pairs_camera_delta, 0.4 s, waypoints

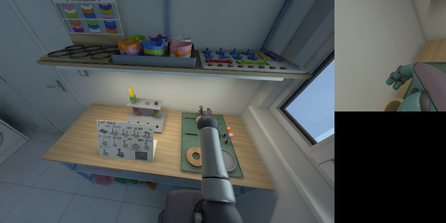R 363 -13 1109, -6 -29 96, 99 -11 3, 67, tips 15 6 124, 24 88 126, 7 88 126, -10 41 66, -22 39 59. Base. Camera 861, 0 -73 -69

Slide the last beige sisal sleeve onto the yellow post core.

position x=+5 y=+42 z=+42 grip=+1 thumb thumb_x=+0 thumb_y=+0 thumb_z=+0 index index_x=+0 index_y=+0 index_z=+0 middle middle_x=+0 middle_y=+0 middle_z=+0 ring ring_x=+0 ring_y=+0 ring_z=+0 little little_x=+0 little_y=+0 little_z=+0 | base forward=+0 left=+0 turn_left=+0.0
